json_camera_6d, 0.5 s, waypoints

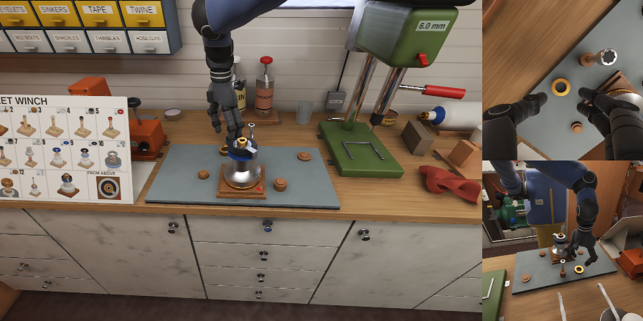R -56 -96 735, 1 78 63, 63 48 -61, 54, tips 0 -39 177, 15 37 178, -15 38 178. Camera 498, 0 -77 -63
{"arm": {"position": [-0.056, -0.096, 0.735], "rotation": [0.777, -0.398, 0.488, 0.629, 0.483, -0.609], "gripper": 0.054, "thumb": [0.000, -0.039, 0.177], "index": [0.015, 0.037, 0.178], "middle": [-0.015, 0.038, 0.178]}}

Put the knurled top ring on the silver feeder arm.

{"arm": {"position": [-0.058, -0.063, 0.768], "rotation": [0.578, -0.522, 0.627, 0.816, 0.367, -0.447], "gripper": 0.054, "thumb": [0.000, -0.039, 0.177], "index": [0.015, 0.037, 0.178], "middle": [-0.015, 0.038, 0.178]}}
